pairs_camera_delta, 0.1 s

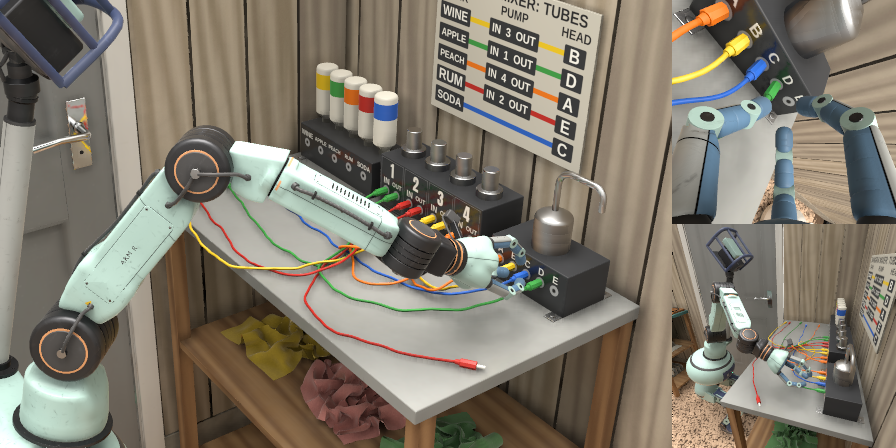R 304 82 1704, 75 17 64, 66 -8 -75, 27, tips 0 -22 147, 19 10 147, -19 11 147. Base. Camera 975, 1 -88 -48

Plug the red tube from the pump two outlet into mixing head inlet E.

position x=-18 y=-9 z=-29 rotation rx=-2.6 ry=+3.2 rz=+6.8 thumb thumb_x=+0 thumb_y=+0 thumb_z=+0 index index_x=+0 index_y=+0 index_z=+0 middle middle_x=+0 middle_y=+0 middle_z=+0 | base forward=+0 left=+0 turn_left=+0.0
